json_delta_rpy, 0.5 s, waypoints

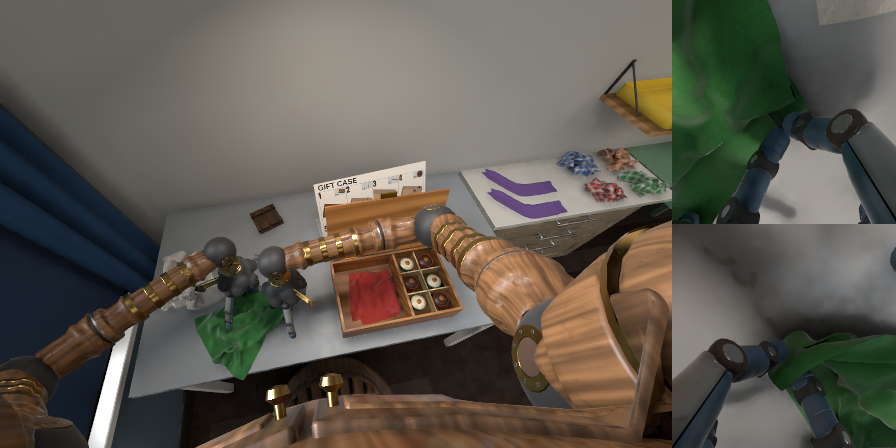R 424 86 43, -1 0 -100, 1 100 0, 0, tips 0 -8 179, 116 0 177, 0 11 179, -116 0 177. L 492 227 28, 1 1 -100, 48 88 1, 0, tips 0 12 179, 129 0 170, 0 -7 179, -128 0 170. Base. Camera 107 -12 935, 55 -11 -83, -19 -98 0

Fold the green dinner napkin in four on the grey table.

{"right": {"position": {"x": 35.0, "y": 6.4, "z": -4.6}, "rotation": {"roll": 0.1, "pitch": -0.1, "yaw": 0.0}, "thumb": {"thumb_x": 0.0, "thumb_y": 16.1, "thumb_z": -10.3}, "index": {"index_x": 0.7, "index_y": 0.0, "index_z": -0.2}, "middle": {"middle_x": 0.0, "middle_y": -24.0, "middle_z": -15.2}, "ring": {"ring_x": 0.4, "ring_y": 0.0, "ring_z": 0.2}}, "left": {"position": {"x": 0.8, "y": 13.0, "z": 17.0}, "rotation": {"roll": -0.2, "pitch": 0.0, "yaw": 11.2}, "thumb": {"thumb_x": 0.0, "thumb_y": -16.4, "thumb_z": -9.7}, "index": {"index_x": -11.1, "index_y": 0.0, "index_z": 6.0}, "middle": {"middle_x": 0.1, "middle_y": 22.7, "middle_z": -15.6}, "ring": {"ring_x": 12.1, "ring_y": 0.0, "ring_z": 6.0}}, "base": {"forward": -0.1, "left": 0.1, "turn_left": 0.0}}
